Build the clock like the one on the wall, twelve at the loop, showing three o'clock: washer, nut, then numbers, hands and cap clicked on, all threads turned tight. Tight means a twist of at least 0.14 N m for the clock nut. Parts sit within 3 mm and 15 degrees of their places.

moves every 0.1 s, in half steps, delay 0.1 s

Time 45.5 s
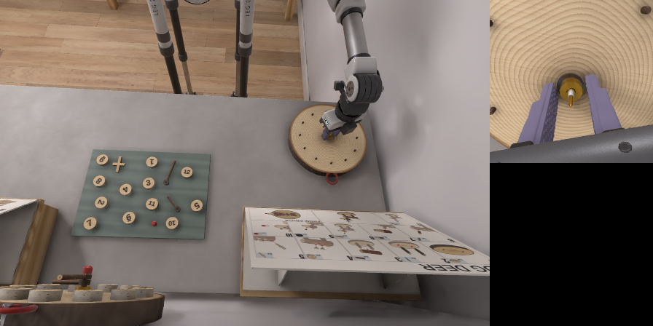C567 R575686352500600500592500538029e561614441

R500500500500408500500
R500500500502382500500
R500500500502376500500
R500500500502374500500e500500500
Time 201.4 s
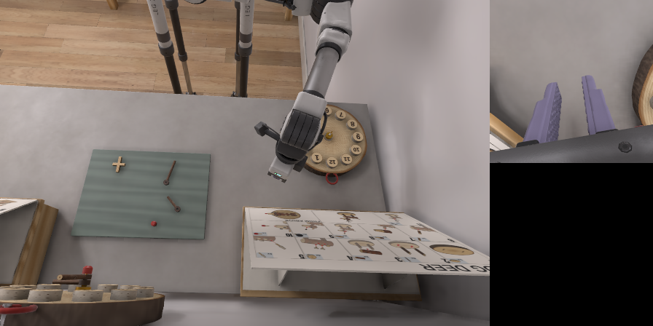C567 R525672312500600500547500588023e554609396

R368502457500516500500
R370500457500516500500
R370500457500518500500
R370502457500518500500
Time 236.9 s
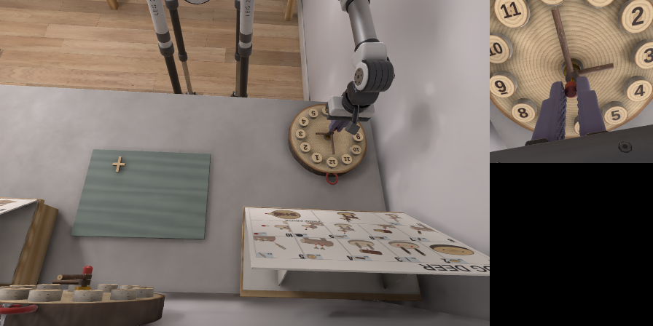C567 R576674351500600500400500501013e560607441

R498518500
R498522500
R500518500
hold
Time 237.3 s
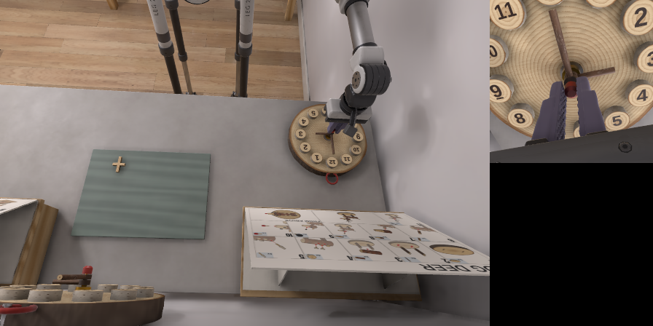C567 R575678351500600500400500501013e561608441

hold
hold
R500502500
R500502500500500500510
R500502500500500500508
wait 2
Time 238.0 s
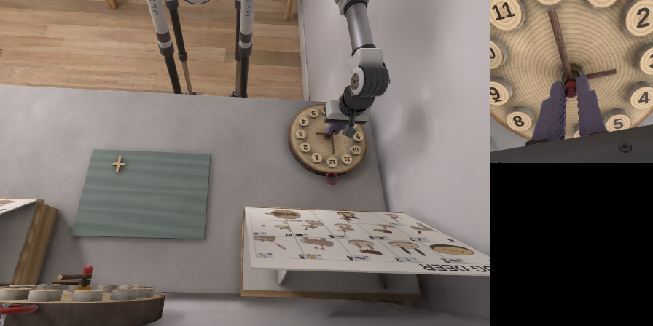C567 R575678351500600500400500501017e561609441

hold
hold
R500498500
R500488500
R500478502
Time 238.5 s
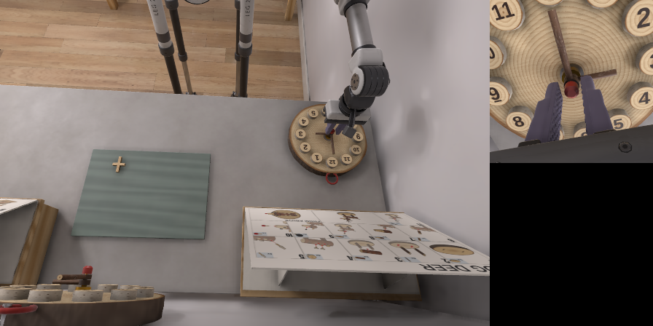C567 R575678351500600500400500501021e561608441

R500480502
hold
hold
R500502500500500500486
hold
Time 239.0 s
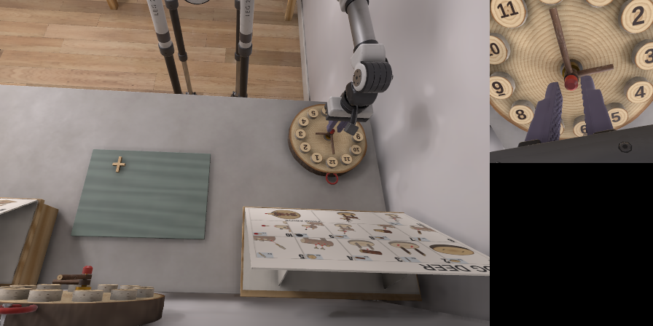C567 R575675351500600500400500501021e561607441

hold
hold
hold
hold
hold
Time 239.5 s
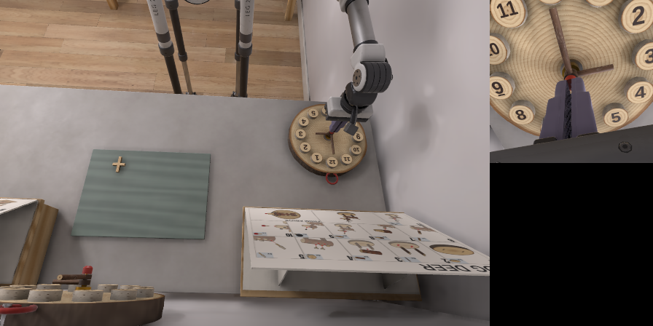C567 R575676351500600500400500501003e561607441

R500508500
R500516500
R500524500
R500528500
R500530500
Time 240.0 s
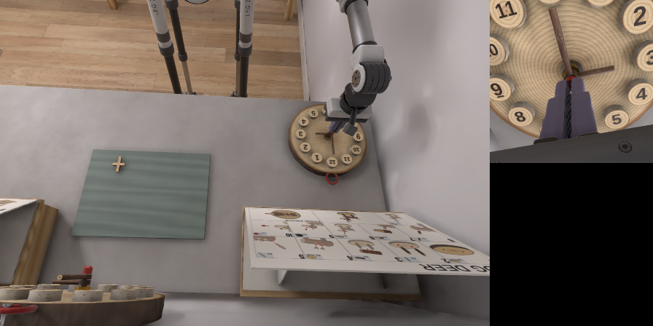C567 R575676351500600499400500501003e561608441

hold
R500530500
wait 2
R500512500
R500498500
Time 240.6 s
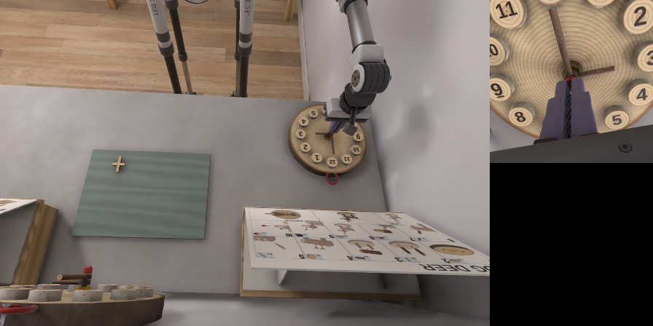C567 R575677351501600499400501501003e561608441

R500494500
hold
hold
hold
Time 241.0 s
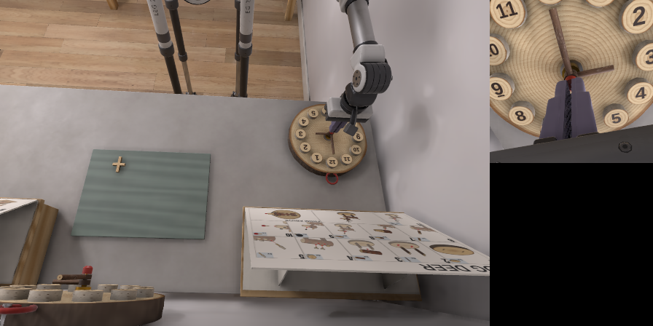C567 R575676351500600500400500501003e561607441

hold
R500488500
R500470500500500500540
R498444502500500500540
R492426508500500500540
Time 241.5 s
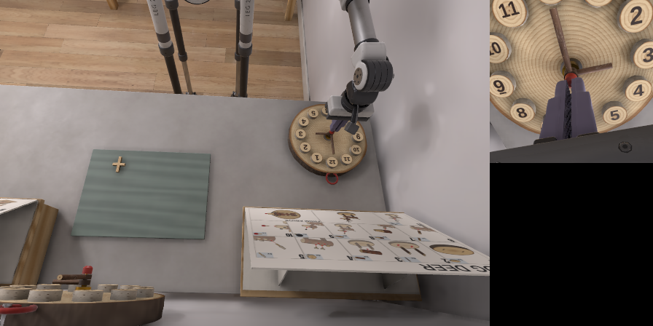C567 R575672351500600500400500501003e560604441

R471412523500500500540
R450412537500500500540
R429426552500500500540
R417446562502500500540
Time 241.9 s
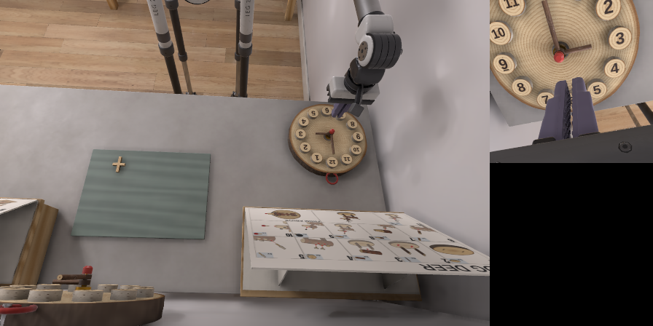C567 R568655356500600499400500501019e557595449

R408466569502500500534
R404480569
R410490565
R423498556
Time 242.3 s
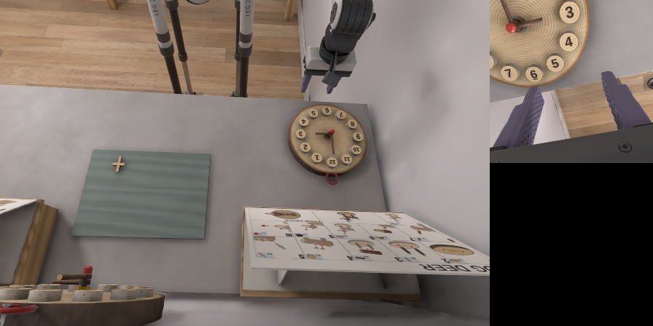C567 R550648370501600500400501501060e552590463

R448500539
R471502523
R488500507
R496502502
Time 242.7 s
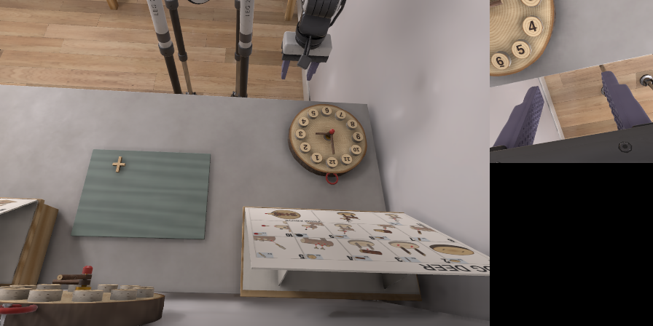C567 R541648377501600500400501501060e549589468

hold
hold
R500500500
hold
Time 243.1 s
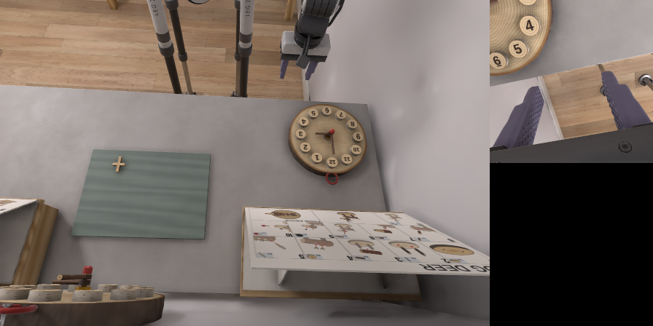C567 R541648377500600500400500501060e549589468

hold
hold
hold
hold
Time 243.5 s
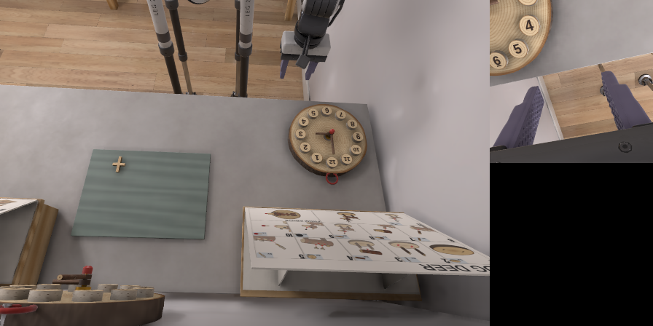C567 R541648377500600500400500501060e549589468

done
